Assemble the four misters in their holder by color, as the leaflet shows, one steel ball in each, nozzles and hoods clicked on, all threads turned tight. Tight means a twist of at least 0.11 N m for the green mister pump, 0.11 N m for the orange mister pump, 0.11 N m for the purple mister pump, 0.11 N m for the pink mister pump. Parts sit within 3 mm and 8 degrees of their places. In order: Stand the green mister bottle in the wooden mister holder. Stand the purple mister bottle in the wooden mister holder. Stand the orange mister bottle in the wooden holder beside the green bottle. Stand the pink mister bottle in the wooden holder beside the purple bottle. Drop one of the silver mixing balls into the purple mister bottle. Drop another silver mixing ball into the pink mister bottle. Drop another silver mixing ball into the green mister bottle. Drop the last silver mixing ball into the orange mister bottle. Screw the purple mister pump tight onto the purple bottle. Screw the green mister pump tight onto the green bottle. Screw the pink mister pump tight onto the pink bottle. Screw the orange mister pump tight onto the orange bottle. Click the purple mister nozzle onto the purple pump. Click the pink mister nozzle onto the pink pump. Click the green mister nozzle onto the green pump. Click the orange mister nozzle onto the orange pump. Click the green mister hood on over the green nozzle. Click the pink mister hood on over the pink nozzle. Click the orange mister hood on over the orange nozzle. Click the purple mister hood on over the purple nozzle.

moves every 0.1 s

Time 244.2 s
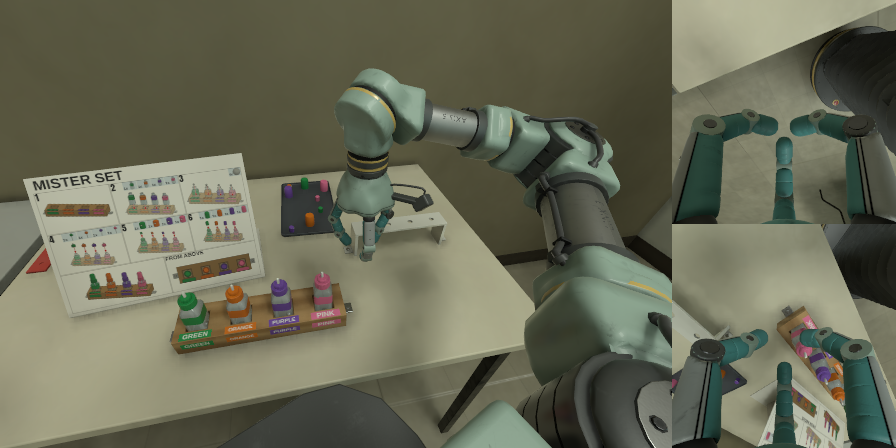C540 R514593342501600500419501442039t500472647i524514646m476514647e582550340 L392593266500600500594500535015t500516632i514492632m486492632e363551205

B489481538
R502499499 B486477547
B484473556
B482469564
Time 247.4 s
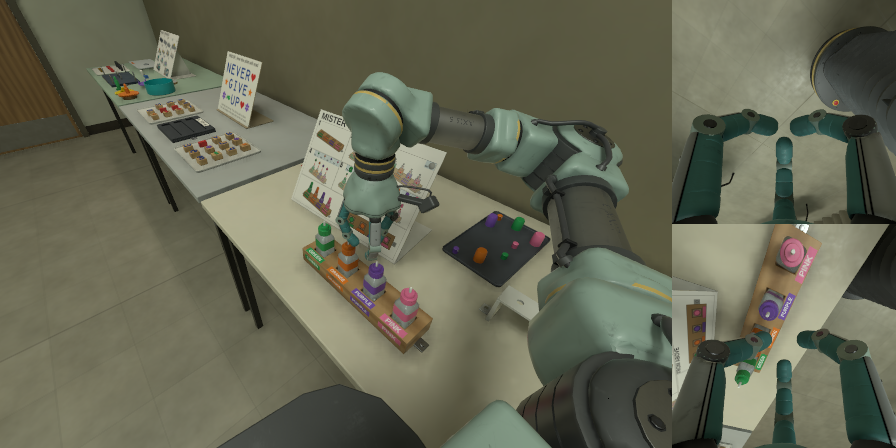C540 R518595344501600500418501443031t500477647i521512646m480512647e586551338 L392593266500600500593500535015t500516632i514492632m486492632e363551205

R563525522500509500500t500504499i496498499m505497498
R569528524500510500500t500501500i498499500m501499500
R571528525501510500500t500503499i497498499m504498499
R572528526501510500500t500499501i500500501m499501501
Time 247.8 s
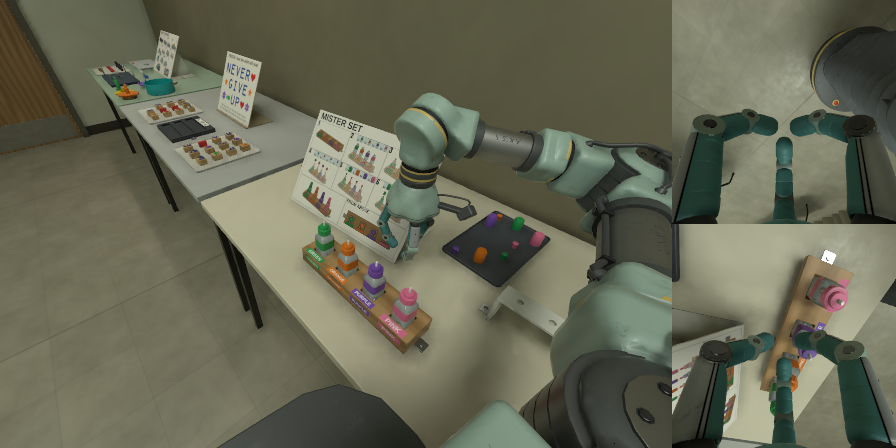C540 R538604351500600500412500453025t500479646i518511646m482510646e603556327 L392593266500600500593500535015t500516632i514492632m486492632e362551205

R571528527501510500500
R569529530500510500500
R566529535500509499500m499500500
R562528540500508499500
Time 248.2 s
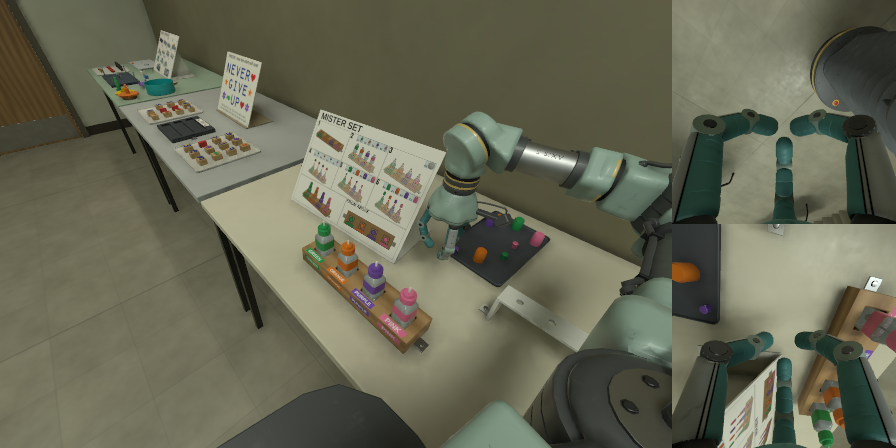C540 R561613361500600499407500462027t500478647i519511647m482511647e614557316 L392593266500600500593500535015t500516632i514492632m486492632e362551205

R555527545
R547525548
R537524547
R529522543
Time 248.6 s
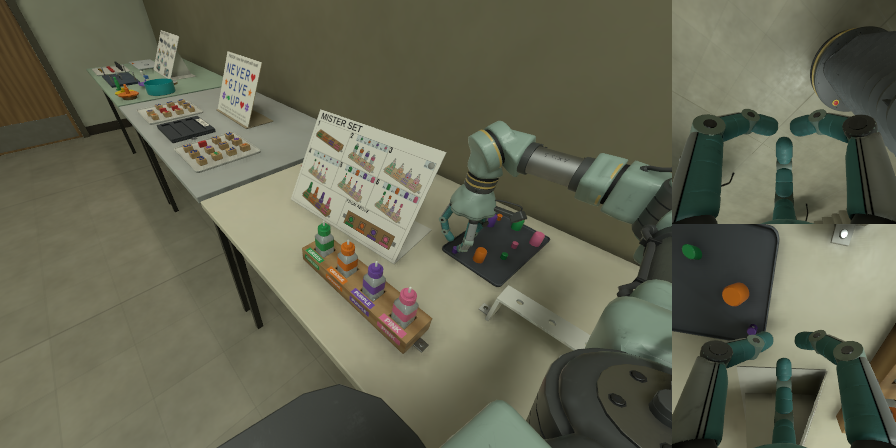C540 R577623376500600499406500467027t500478647i519511647m481510646e614559317 L392593266500600500593500535015t500516632i514492632m486492632e362551205

R520521533
R513518522
R507512511
hold
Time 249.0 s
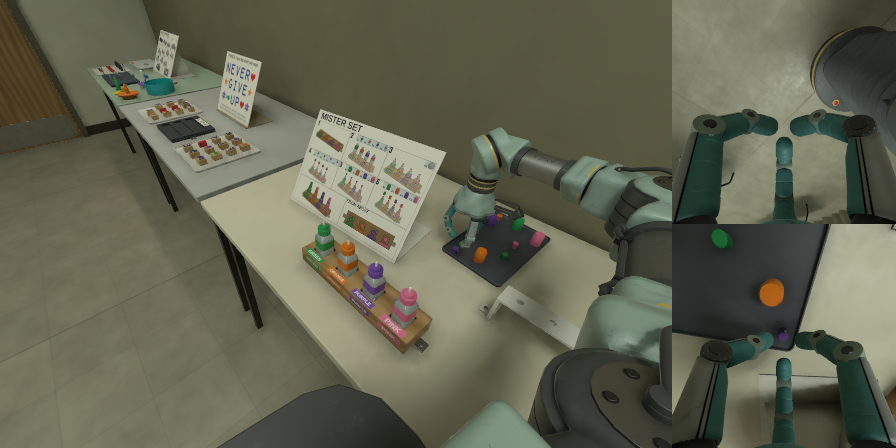C540 R583629386501600499406500466027t500478647i519511647m481510646e609561321 L392593266500600500594500535015t500516632i514492632m486492632e362551205

hold
hold
R499498499
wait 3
R498498499
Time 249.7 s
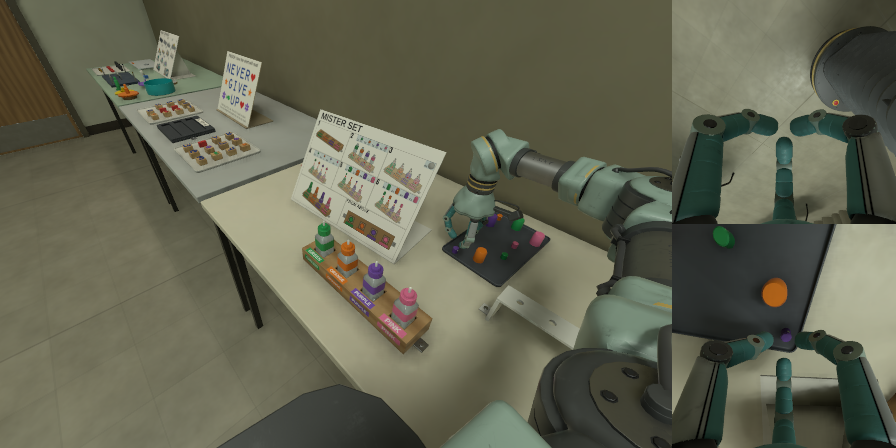C540 R583630386501600500406501466027t500478647i519511647m481510646e609562321 L392593266500600500593500535015t500516632i514492632m486492632e362551205

hold
hold
hold
hold
R499507499
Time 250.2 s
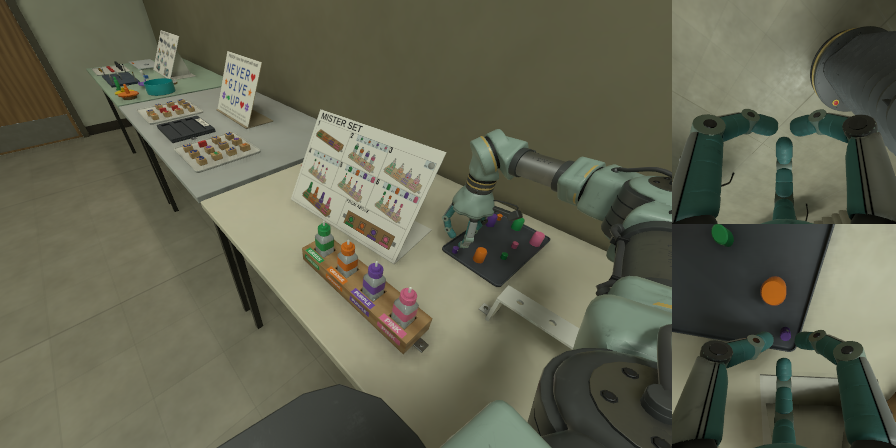C540 R583630386501600500406501467027t500478647i519511647m481510646e609562321 L392593266500600500593500535015t500516632i514492632m486492632e362551205

R497516499
R497524498
R498524499e495504504
R500516499
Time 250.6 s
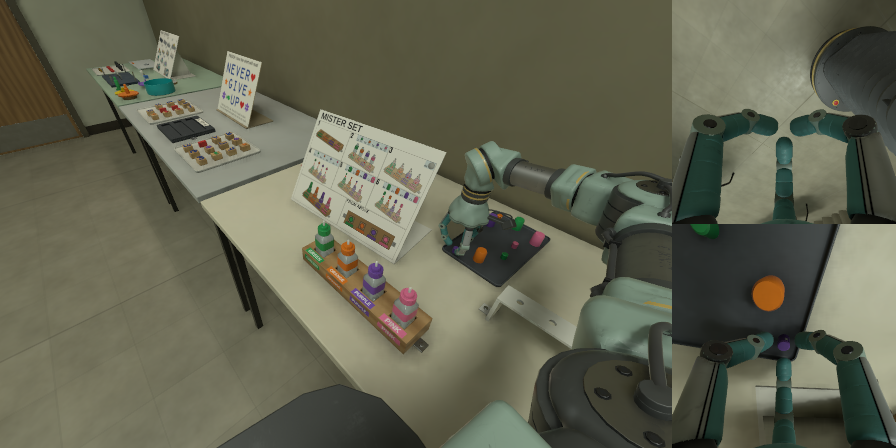C540 R582637386501600499406501467027t500478647i519511647m481510646e608563322 L392593266500600500593500535015t500516632i514492632m486492632e362551205

R500508499
hold
hold
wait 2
Rt500505499i497499500m503498500
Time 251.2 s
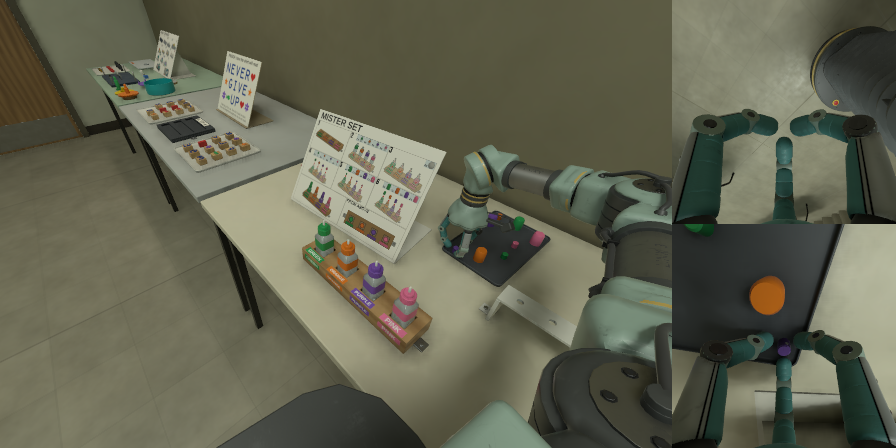C540 R582638386501600499406501466026t500478647i518510646m482510646e608563323 L392593266500600500593500535015t500516632i514492632m486492632e362551205

Rt500506499i496498500m504498500
Rt500506500m504498500
Rt500504500i496498500m504498500
Rt500504500i496498500m504498500
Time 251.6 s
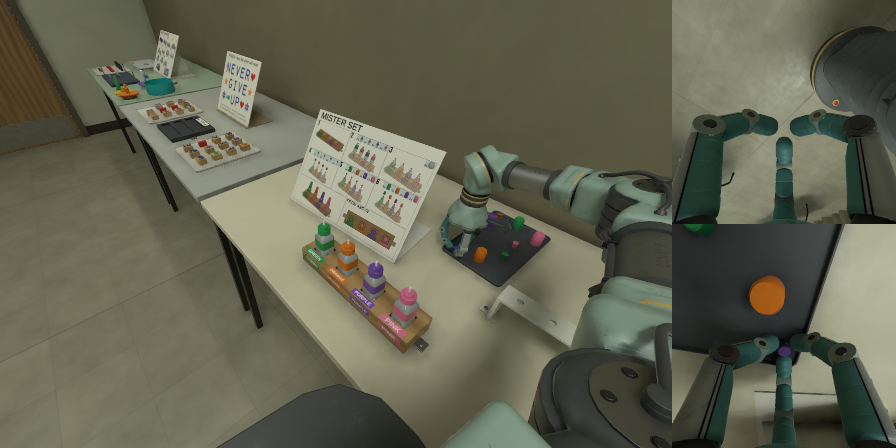C540 R582639386501600499406501466015t500485646i514508646m486508647e608563323 L392593266500600500593500535015t500516632i514492632m486492632e362551205

Rt500501500i499500500m501499500
Rt500506497i493496496m507496496
Rt500512494i486492491m515492491
R500497499t500516491i480488486m520488486
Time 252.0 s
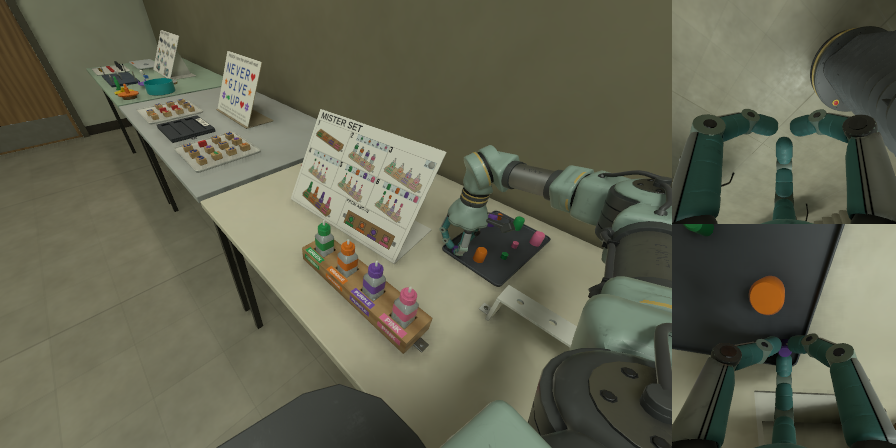C540 R582639386501600500406501466009t500488645i511507645m488507645e608563323 L392593266500600500594500535015t500516632i514492632m486492632e362551205

R500491498i481489488
R498484496m519489488
R489475487
R477469474
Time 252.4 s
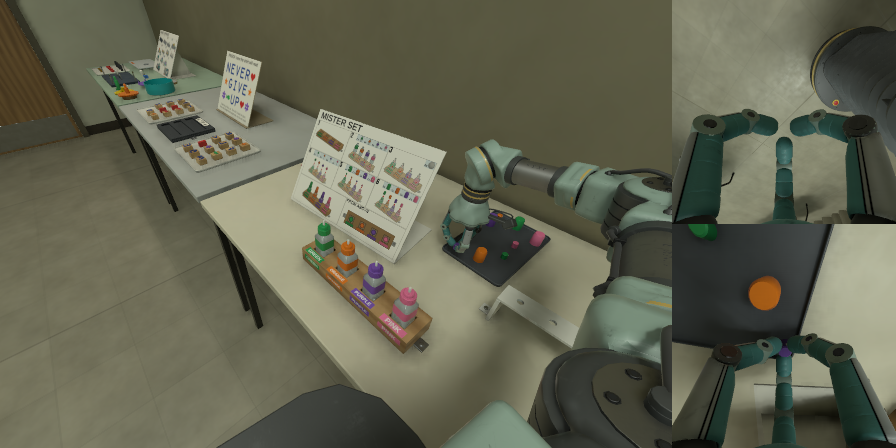C540 R581634384501600500406501467009t500489645i511506645m489506645e609562322 L392593266500600500593500535015t500516632i514492632m486492632e362551205

R463464460
R454462449
R447462442
R445462440
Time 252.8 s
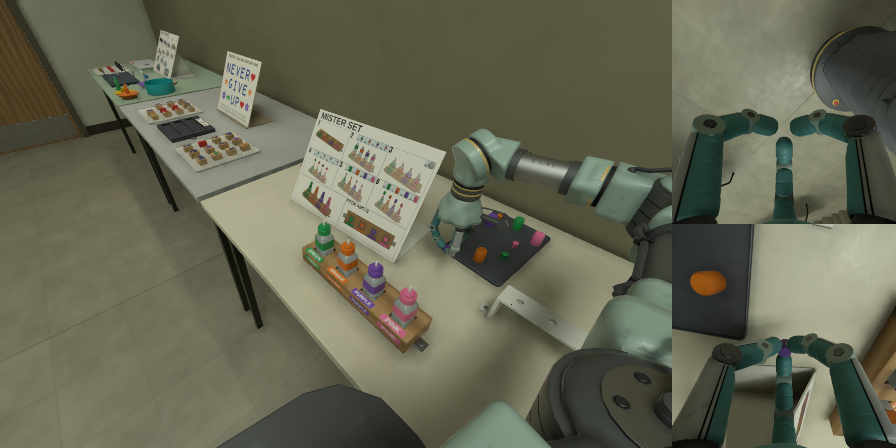C540 R566622369501600500406501466009t500489645i511506645m489506645e613559317 L392593266500600500593500535015t500516632i514492632m486492632e362551205

R442462442
R439462446
R434462453
R430463461
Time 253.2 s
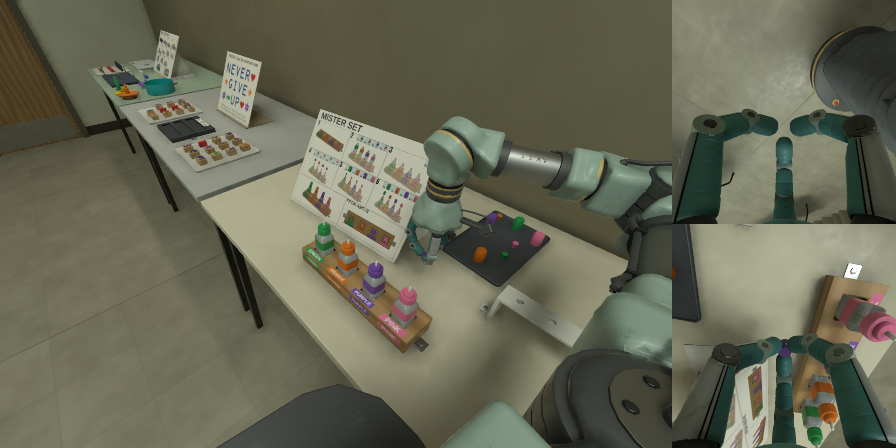C540 R546610352501600500406501467009t500489645i511506645m489506645e610558320 L392593266500600500593500535015t500516632i514492632m486492632e362551205

R430466473e451492541 Le500500501
R434472484
R447484492
R463496495
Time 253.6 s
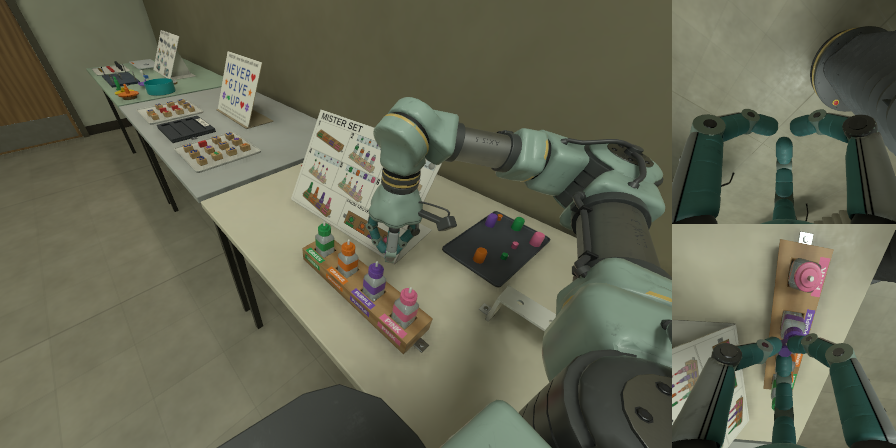C540 R526603347501600500406501467009t500489645i511506645m489506645e595555333 L392593266500600500594500535015t500516632i514492632m486492632e362551205

R480502497
hold
hold
hold
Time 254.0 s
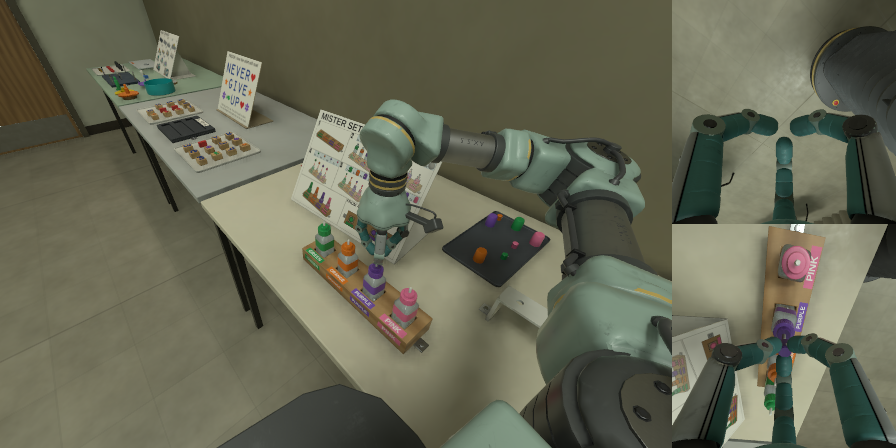C540 R523604346501600500406501467009t500489645i511506645m489506645e591556335 L392593266500600500594500535015t500516632i514492632m486492632e362551205

hold
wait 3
R501500499
hold
hold
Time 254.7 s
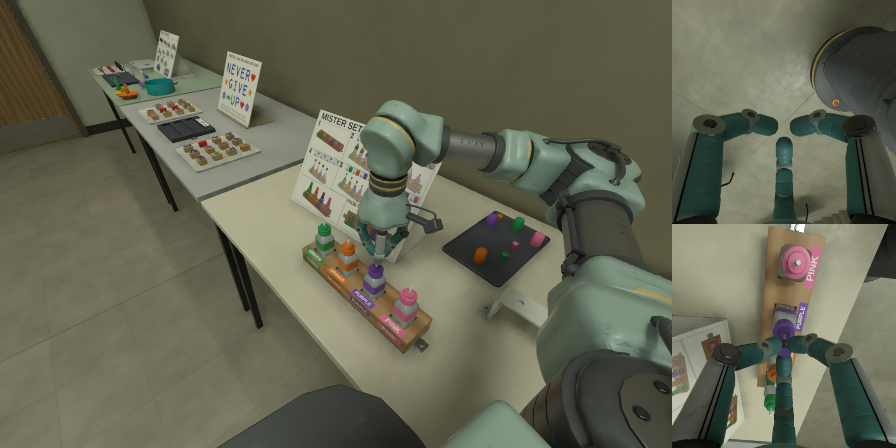C540 R523604346501600500406501467009t500489645i511506645m489506645e591556335 L392593266500600500593500535015t500516632i514492632m486492632e362551205

R501499499i481491488
hold
hold
R500502500
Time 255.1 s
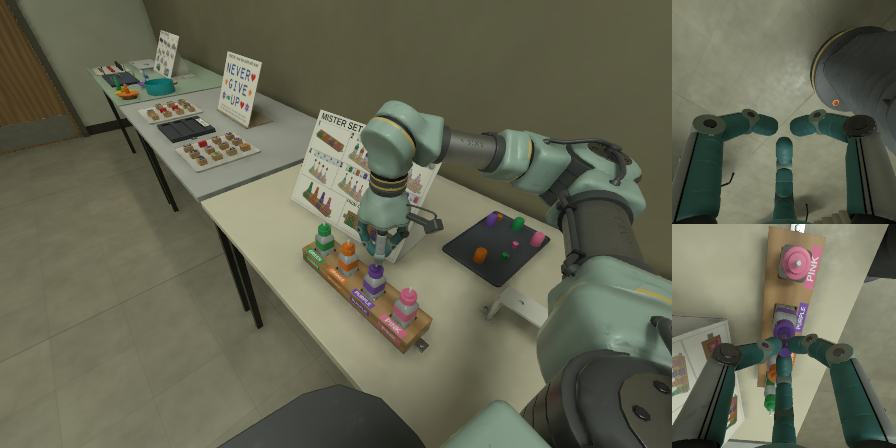C540 R523604346501600500406501466009t500489645i511507645m489507645e591556335 L392593266500600500593500535015t500516632i514492632m486492632e362551205

R500506501
R500508501
R500508500
hold
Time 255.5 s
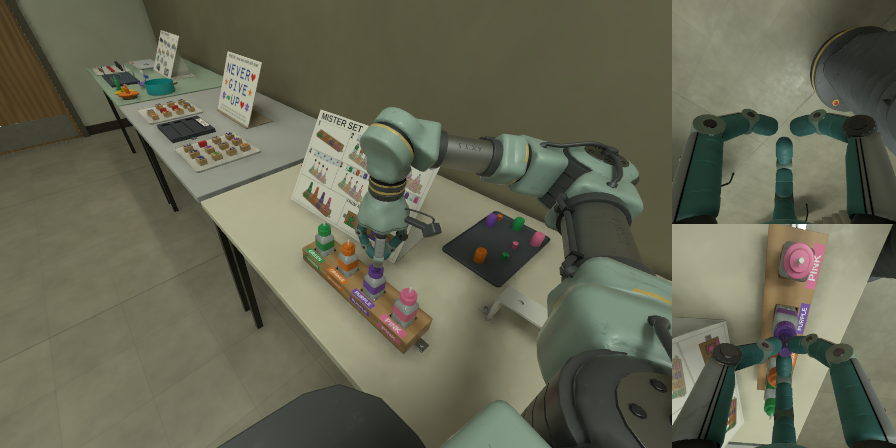C540 R523607347501600499406501467009t500489645i511507645m489507645e591557335 L392593266500600500594500535015t500516632i514492632m486492632e362551205

R500502499
hold
hold
R501507499t500521486i473485479m527485479
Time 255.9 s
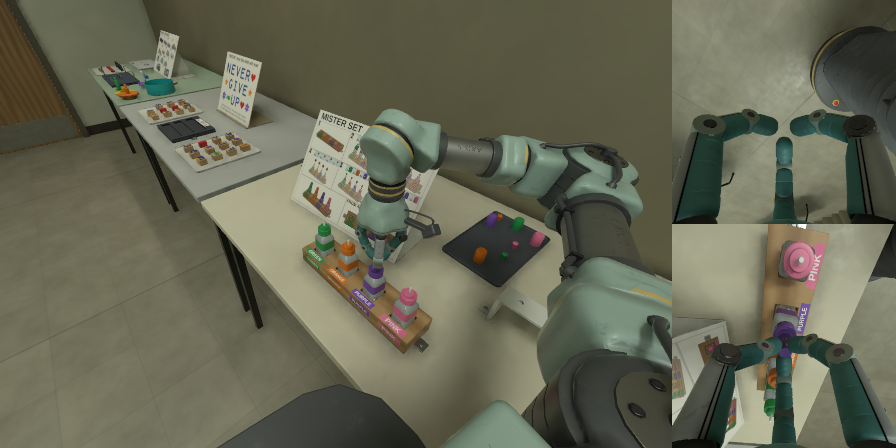C540 R523607347501600500406501467009t500489645i511507645m489507645e591558335 L392593266500600500593500535015t500516632i514492632m486492632e362551205

R501513499t500525483i469483474m531483474
R501519499i468483474m532482473
R501522499t500526481i466481470m534481470
R501520499t500528480i465479467m535479467
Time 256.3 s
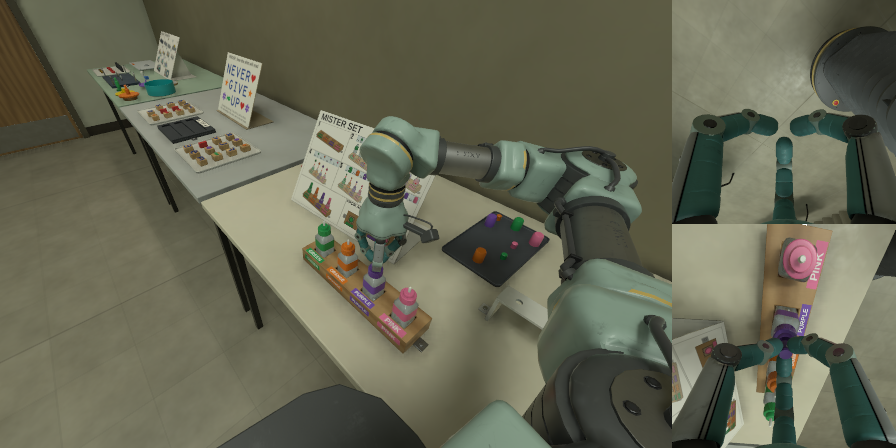C540 R523609348500600501406500467007t500490644i511506644m489506644e591559336 L392593267500600500593500535015t500516632i514492632m486492632e362551206

R501517499t500529478i464479465m536479465
R501510499t500532475i462478461m539478460
R501502500t500534473i460478458m540478457
R501494500t500535471i459477456m541477455
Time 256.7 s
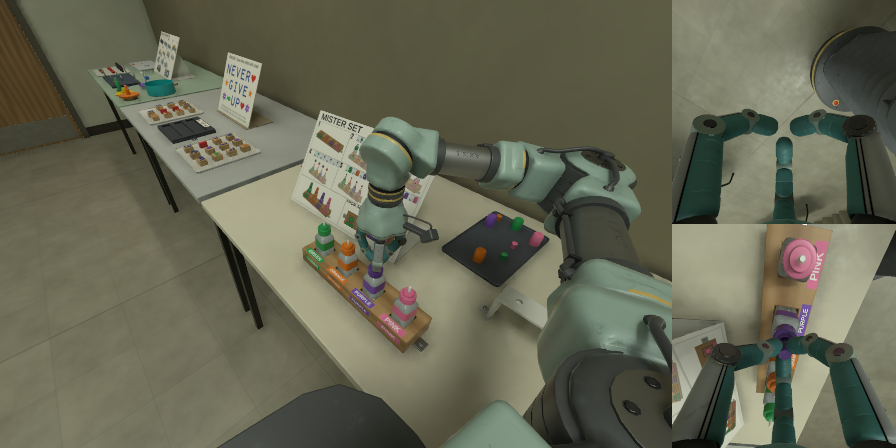C540 R523609348501600500406501467007t500490644i511506643m489506644e591559336 L392593267500600500593500535015t500516632i514492632m486492632e362551206

R501489499i459477455m541477454
R501488499
hold
Rt500534472i460477456m541477455
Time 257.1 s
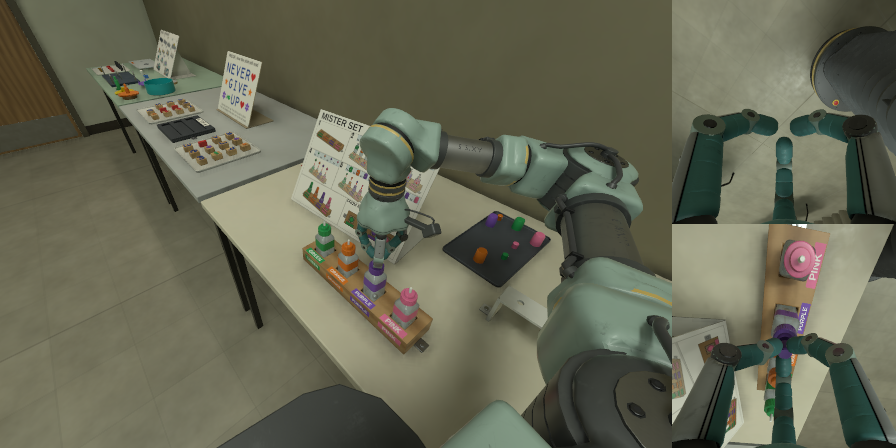C540 R523607347501600500406501466007t500490644i511506644m489506644e591558335 L392593266500600500594500535015t500516632i514492632m486492632e362551205

hold
Rt500534473i460477457m540477457
hold
hold
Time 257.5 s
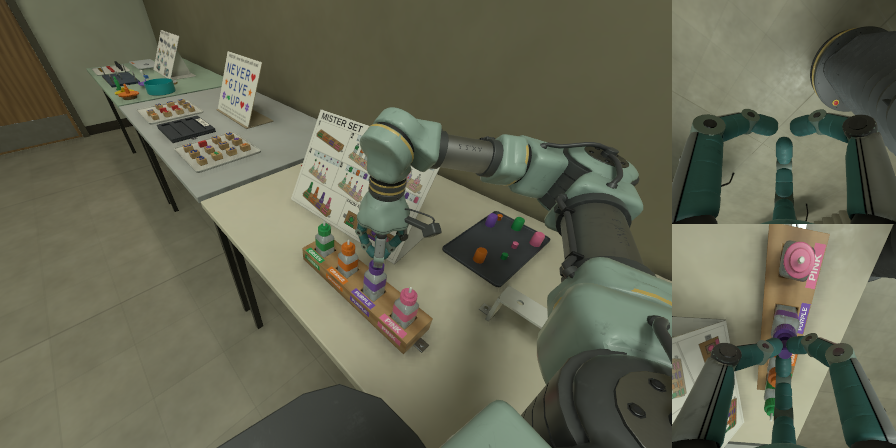C540 R523606347501600500406501467007t500490644i511506644m489506644e591558335 L392593266500600500593500535015t500516632i514492632m486492632e362551205

hold
hold
R500504498
R500509498t500533474i461478458m540478458
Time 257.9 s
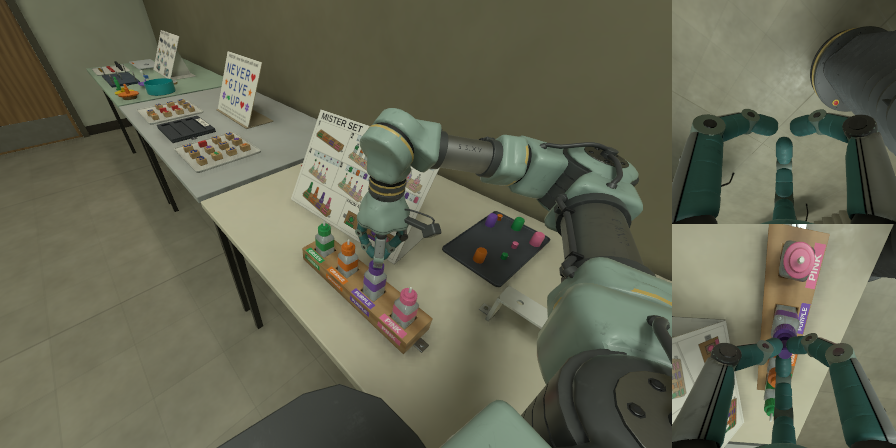C540 R523607347501600500406501467007t500490644i511506644m489506644e591558335 L392593266500600500594500535015t500516632i514492632m486492632e362551205

R501509499
R501505499
hold
hold
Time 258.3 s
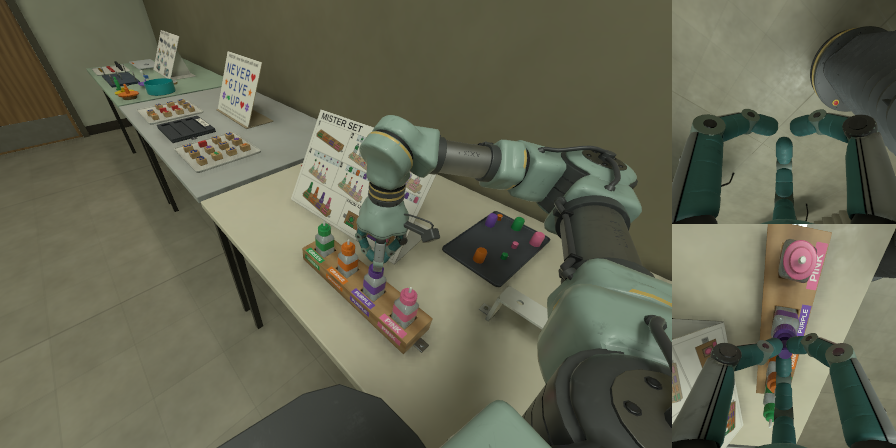C540 R523609347501600500406501467007t500490644i511506644m489506644e591559335 L392593266500600500593500535015t500516632i514492632m486492632e362551205

hold
Rt500526482i467482471m533481471
Rt500510495i487493493m513492493
Rt500499500i500500501m500500501
Rt500498500i501501500m499501500
Rt500497499i502501499m498501499
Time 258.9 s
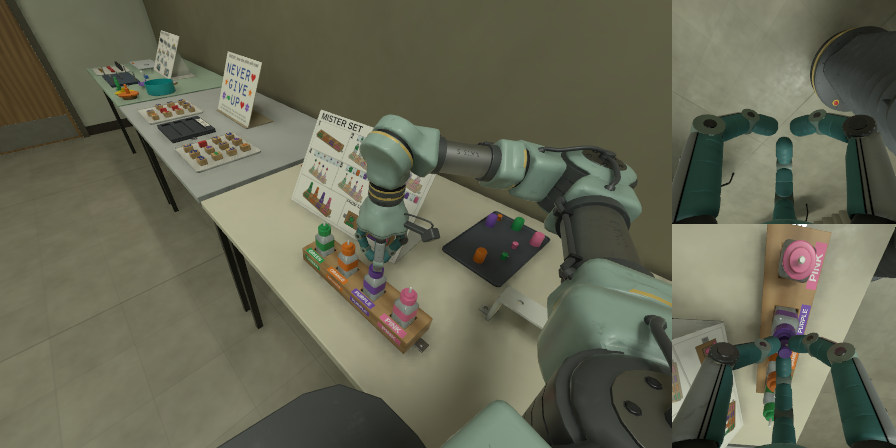C540 R523609347501600500406501467012t500487645i513507645m487507645e591559335 L392593266500600500593500535015t500516632i514492632m486492632e362551205

Ri502501499m498501499
Rt500498500
Rt500499500i501501500m499501500
R500497499
R502490500t500498501i501501501m499501501
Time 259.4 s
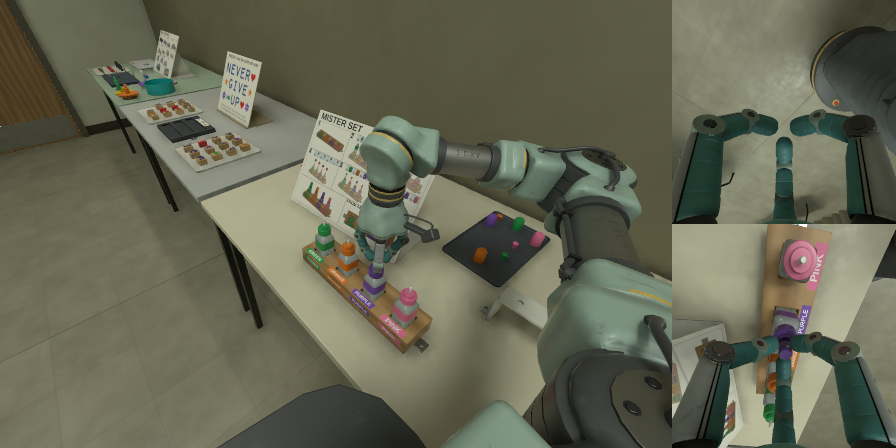C540 R523609347501600500406501467016t500485644i514508644m485508645e591559335 L392593266500600500594500535015t500516632i514492632m486492632e362551205

R506481502t500496501i502502501m498502501
R522475509500499500500t500495502i503502502m497502502
R541475516500498500500m497502501
R559487524500496500500i502501501
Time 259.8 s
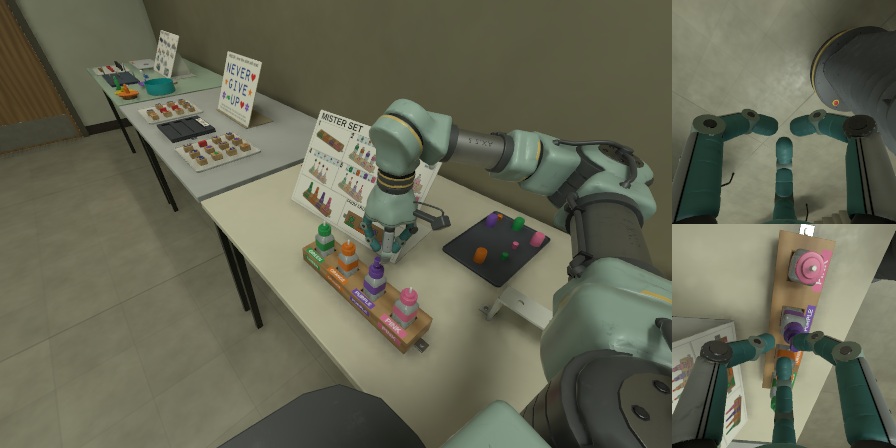C540 R528603349501600500406501466023t500480646i517510646m483510646e595556333 L392593266500600500593500535015t500516632i514492632m486492632e363551205

R570500528500496500500t500499501
R574512530500495500500
R575518531501496500500
R575520531501496500500
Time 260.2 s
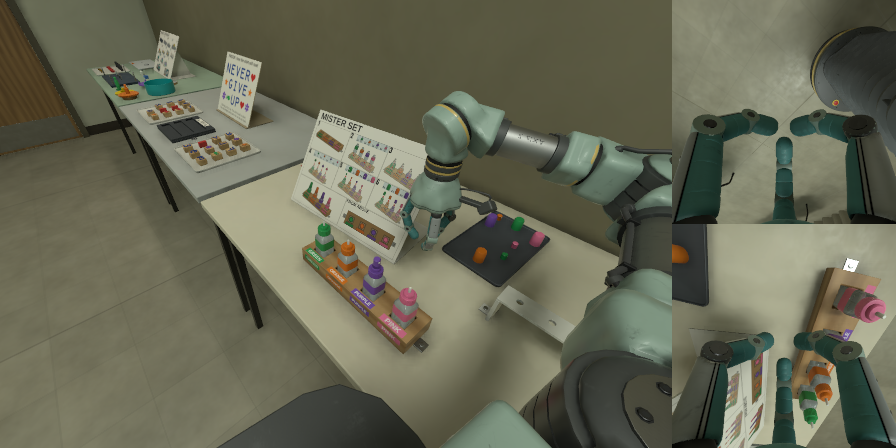C540 R551605359500600499408500461026t500479647i518510646m482511646e609556322 L392593266500600500593500535015t500516632i514492632m486492632e362551205

R575520531501496500500
R575520530501496499500
R574519530501495499500
R574519530502495498500
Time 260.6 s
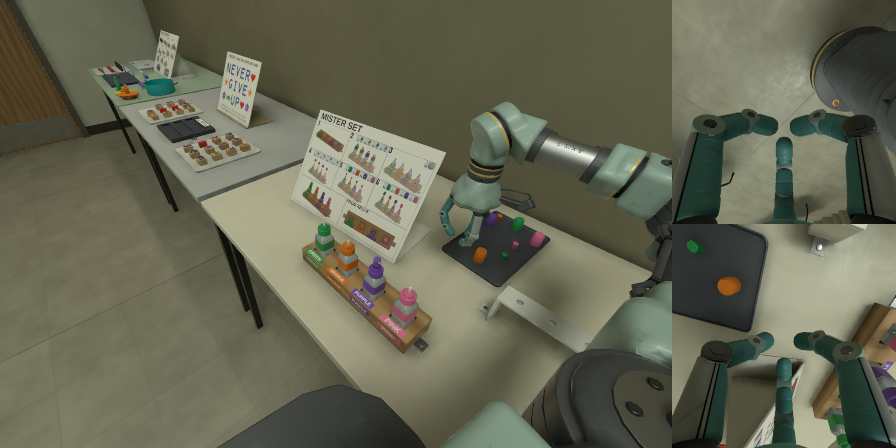C540 R575612370500600500410500457026t500479647i518510646m482511646e617557313 L392593266500600500594500535015t500516632i514492632m486492632e362551205

R574519530502495498500
R574520530503496498500
R573519530503496498500
R568518528502496499500
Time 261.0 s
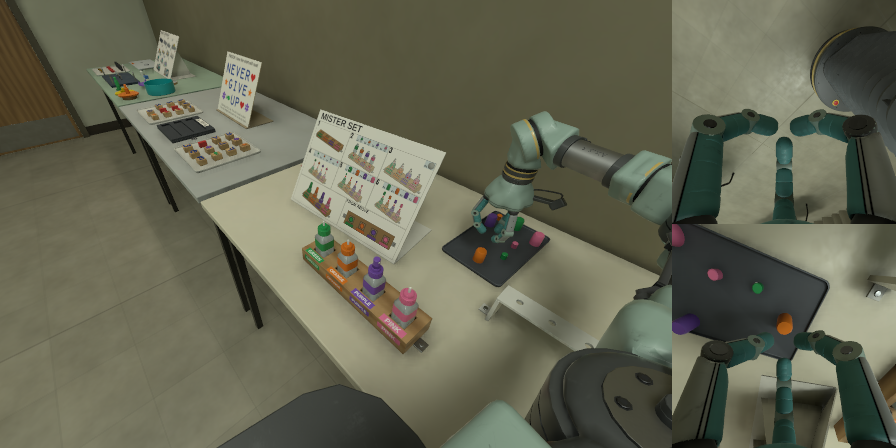C540 R599619380502600502412502452026t500479647i518510646m482511646e618557311 L392593266500600500593500535015t500516632i514492632m486492632e362551205

R562516525
R555516522501497499500
R549517520501497499500
R538518515
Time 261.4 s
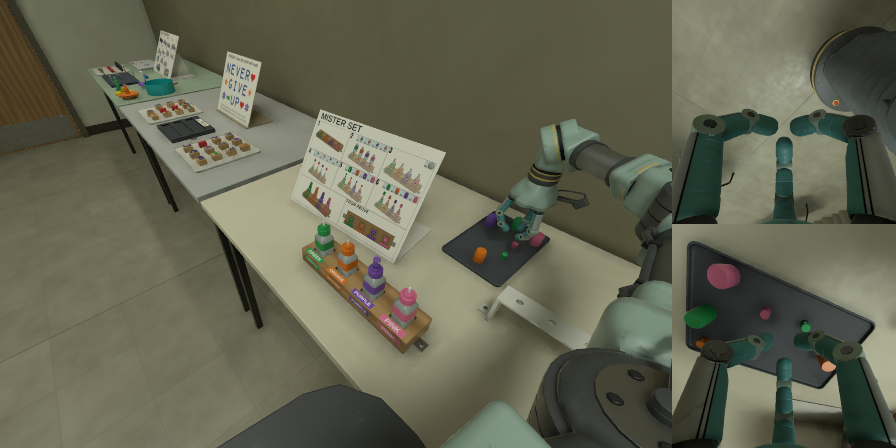C540 R618625388502600502414503449026t500479647i518510646m482511646e614559316 L392593266500600500593500535015t500516632i514492632m486492632e362551205

R527517510501498499500e482507520
R515512505e488503514
hold
R501500500
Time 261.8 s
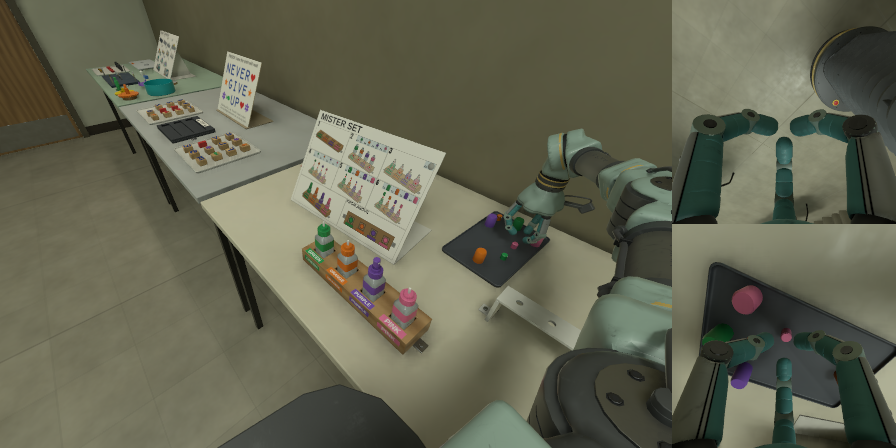C540 R625630391502600503415504448026t500479647i518510646m482511646e610561321 L392593266500600500594500535015t500516632i514492632m486492632e362551205

hold
hold
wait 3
R499498498
R498497498
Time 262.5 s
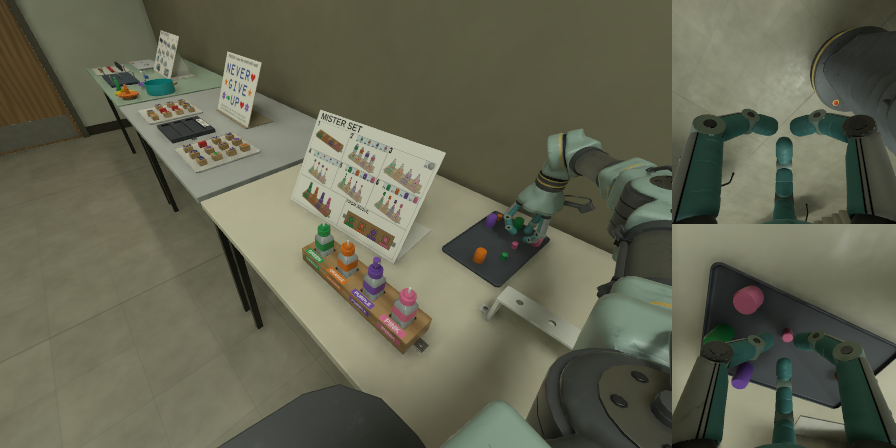C540 R625630391503600503415504448026t500479647i518510646m482511646e610561321 L392593266500600500593500535015t500516632i514492632m486492632e362551205

hold
hold
hold
hold
R498508498
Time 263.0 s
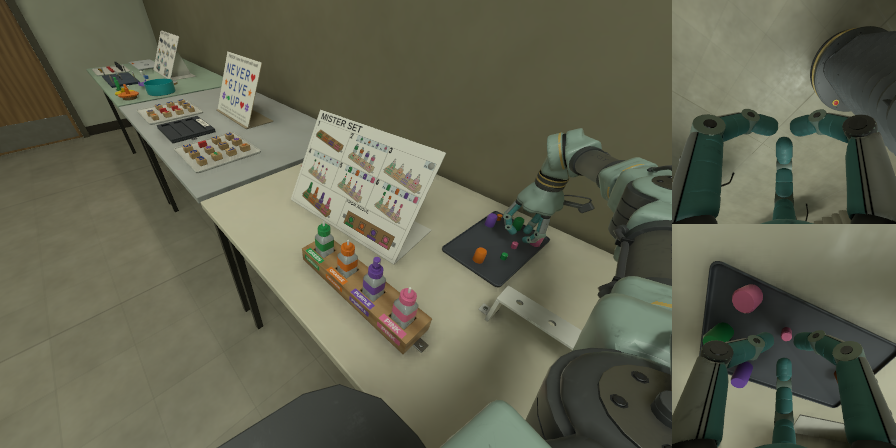C540 R625630391503600503415504448026t500479647i518510646m482511646e610561320 L392593266500600500593500535015t500516632i514492632m486492632e362551205

R497517498
R497525498
R498524499
R499516499
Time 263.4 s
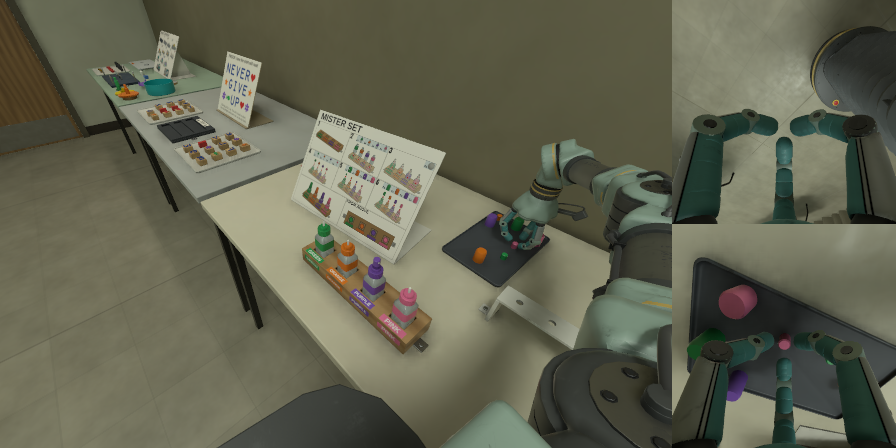C540 R625637391503600503415504448026t500479647i518510646m482511646e609563321 L392593266500600500593500535015t500516632i514492632m486492632e362551205

hold
hold
R500498498
hold
hold
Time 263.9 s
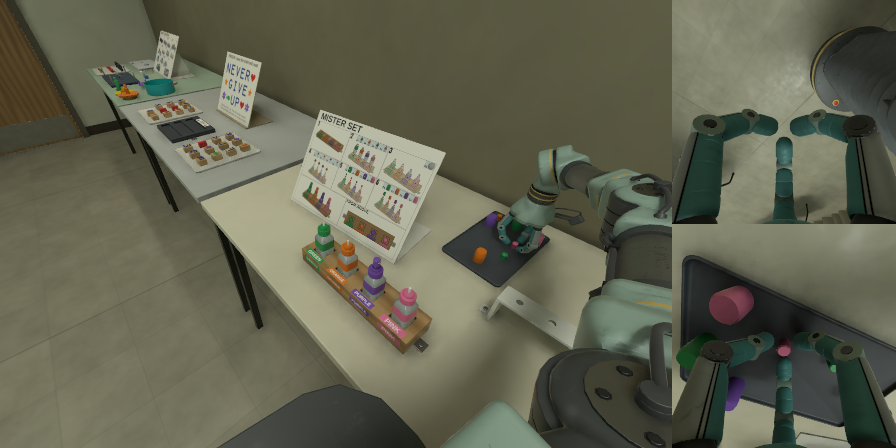C540 R624639391503600503415504448026t500479647i518510646m482511646e609564322 L392593266500600500593500535015t500516632i514492632m486492632e362551205

Rt500505500i496498501m504498501
hold
Rt500506500i496498500m504498500
Rt500505500i495497500m505497500
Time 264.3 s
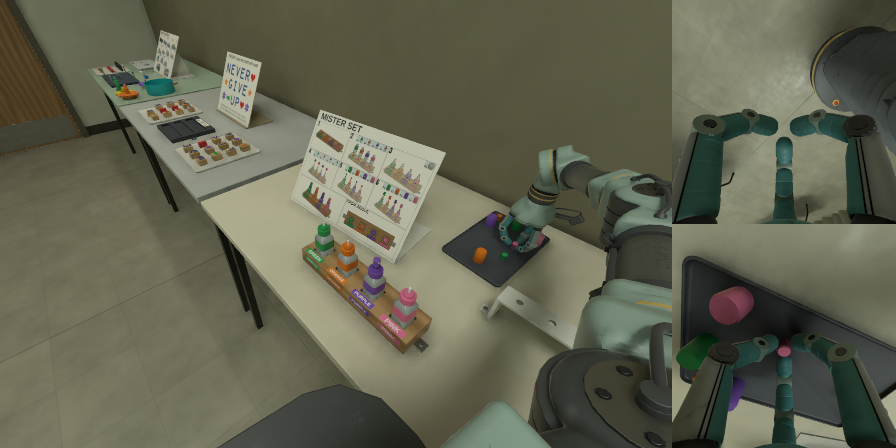C540 R624639391503600503415504448016t500485647i514508647m486509647e609564322 L392593266500600500593500535015t500516632i514492632m486492632e362551205

Rt500504498i494496497m506496497
Rt500502500i497498500m503498500
Rt500506497i493496496m507496496
Rt500513494i485492491m515492491
